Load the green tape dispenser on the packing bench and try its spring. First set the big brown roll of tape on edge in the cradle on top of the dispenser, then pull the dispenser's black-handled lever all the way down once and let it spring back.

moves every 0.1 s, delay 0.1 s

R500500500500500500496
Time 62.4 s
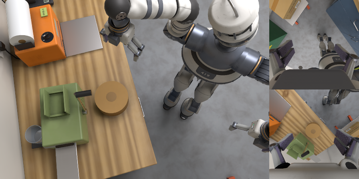C572 R487685346500600500586500449120e542661368 L601712268500600500414500551120e660676291

R500504497499499500500
R500509492497497499492
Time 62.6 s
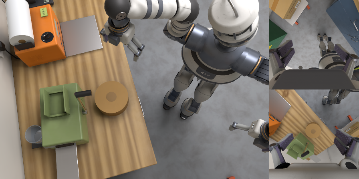C572 R487685346500600500586500449120e542661368 L601712268500600500414500551120e660676291

R501519482495493499500
R501529473492489498489e508502494
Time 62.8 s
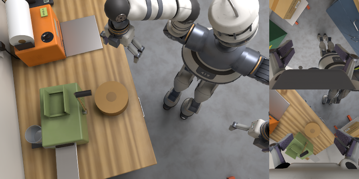C572 R487688344501600497587498451120e542661368 L601712268500600500414500551120e660676291

R501538465489486498500e508503492
R501541461487485497496
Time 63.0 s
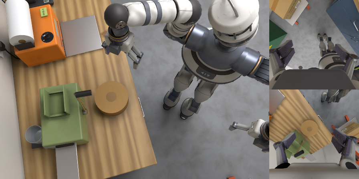C572 R488694338502600492591495459109e544662367 L601712268500600500414500551120e660676291

R502543460487485497500
R502543460487484497496
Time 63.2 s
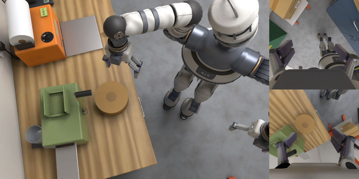C572 R488702330506599484595490469105e545662365 L601712267500600500414500551120e660676291

R502543460486484498500
R501543460486484498496e487504493
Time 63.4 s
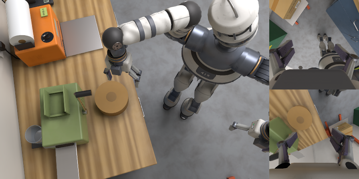C572 R488711323510597477597486481101e544663364 L601712268500600500414500551120e660676291

R500543461486485498500e483506491
R497543464487487498495e479508490
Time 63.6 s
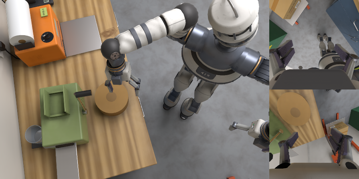C572 R488719315514594470598483493097e541664363 L601712268500600500414500551120e660676291

R490544469487492500500
R480543477487498503497
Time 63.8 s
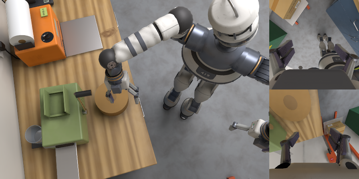C572 R487728308518591464598481503092e537665361 L601712267500600500414500551120e660676291

R472542485487504506500
R467540491488508507500
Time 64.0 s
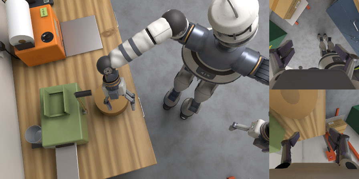C572 R483736303517588456599484505090e532667359 L601712267500600500414500551120e660676291

R469533495490509507500e480506501
R477524497493507505500e486505500
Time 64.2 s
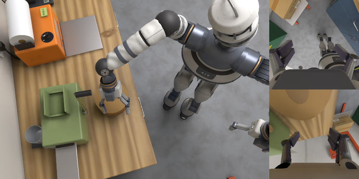C572 R477744302511585449599488500090e527668360 L601712268500600500414500551120e660676291

R486513499496505504500
hold
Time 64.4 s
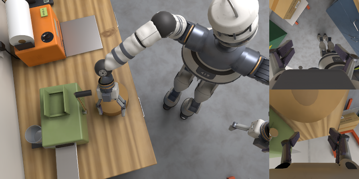C572 R473748302506583445600491497090e524670360 L601712268500600500414500551120e660676291

hold
hold
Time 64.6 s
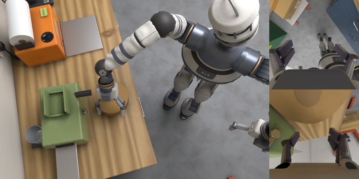C572 R472749302504583444600492495090e523670360 L601712268500600500414500551120e660676292

R499500500
R500501499
R500506496
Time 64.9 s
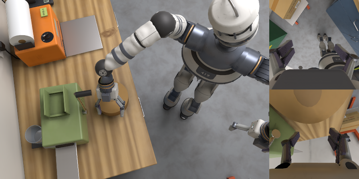C572 R472749302504583444600492495090e523670360 L601712267500600500414500551120e660676291

R500512494
R500519493499500500500
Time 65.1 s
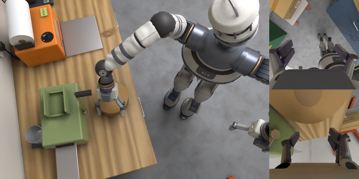C572 R472750301504583444600492495090e523670359 L601712268500600500414500551120e660676292

R500523496
R500520506500500500500
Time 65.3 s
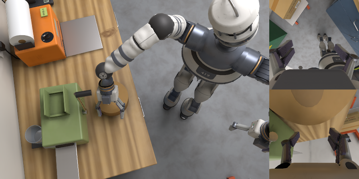C572 R472753300504583444600492495090e521671358 L601712267500600500414500551120e660676291

R502514516501500500500
R504506527503500500500e502493510
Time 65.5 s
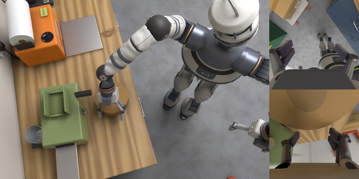C572 R472758300504583444600492495090e519672358 L601712267500600500414500551120e660676291

R508502535505500500500e511489510
R510502542506500500500e515487511
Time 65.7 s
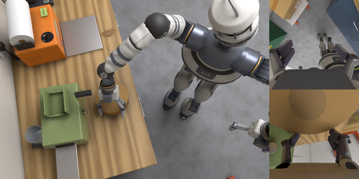C572 R472759304504583445600492495090e519671361 L601712267500600500414500551120e660676292

R511502543507500500500e514488512
R511501543507500500500e514488513
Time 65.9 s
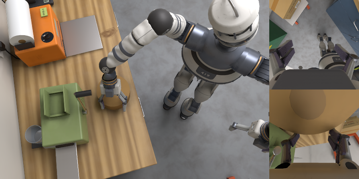C572 R474759312503585448600493495090e522669363 L601712267500600500414500551120e660676291

R512501543507500500500e513490512
R512501543507500500500e516491508
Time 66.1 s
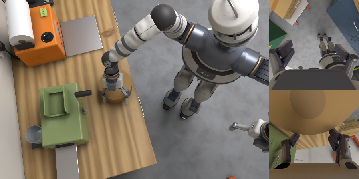C572 R477759320503588452600494495090e524666365 L601712267500600500414500551120e660676291

R512502543507500500500e520495497
R511502541507500500500e520499490
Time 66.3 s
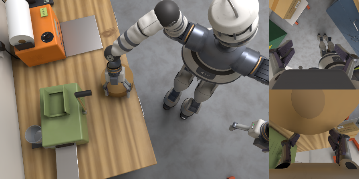C572 R479759328503589455600494494090e527664368 L601712267500600500414500551120e660676291

R510501538506500499500e518502486
R508501532e513502488
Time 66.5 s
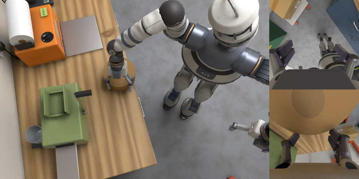C572 R481760336502591459600495494090e531664366 L601712267500600500414500551120e660676291

R507500525e509502491
R505499519e505502494
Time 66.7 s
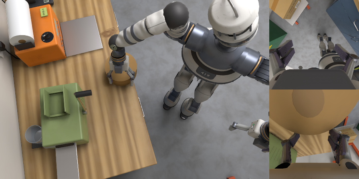C572 R483760343503592461600495494090e534664364 L601712267500600500414500551120e660676291

R504495514500502499500e506501496
R502485507498504496500e506499500
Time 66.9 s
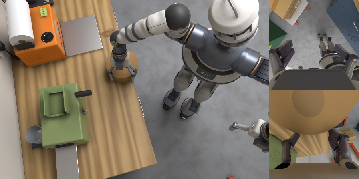C572 R484759346503592462600495494090e535664363 L601712267500600500414500551120e660676291

R502476503496506493506e505499501
R502475506493508490500e500499501
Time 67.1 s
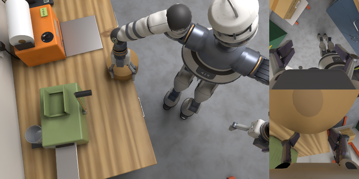C572 R485757348504592460599493492090e536664363 L601712267500600500414500551120e660676291

R504479513491510488510e493500502
R504486521490512487500e484501504
